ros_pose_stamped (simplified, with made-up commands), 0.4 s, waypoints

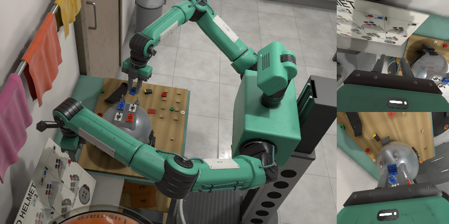R 582 -42 293, 8 19 -98, -96 28 -2, 25. L 705 317 312, 0 0 -100, 4 -100 0, 45. Base. Camera 388 966 1350, 3 -66 -75, -98 -15 10
right_pose: {position: {x: 0.5816, y: -0.0416, z: 0.2935}, orientation: {x: -0.596, y: 0.797, z: 0.052, w: 0.087}}
right_gripper: {position: 0.0249}
left_pose: {position: {x: 0.7047, y: 0.3167, z: 0.3121}, orientation: {x: 1.000, y: 0.021, z: -0.002, w: 0.001}}
left_gripper: {position: 0.0452}
base: {forward: 0.0000, left: 0.0000, turn_left: 0.000}

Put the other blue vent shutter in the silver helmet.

right_pose: {position: {x: 0.5722, y: 0.0182, z: 0.2980}, orientation: {x: -0.703, y: 0.700, z: 0.090, w: 0.087}}
right_gripper: {position: 0.0221}
left_pose: {position: {x: 0.7046, y: 0.3173, z: 0.3120}, orientation: {x: 1.000, y: 0.021, z: -0.002, w: 0.001}}
base: {forward: 0.0000, left: -0.0001, turn_left: 0.000}
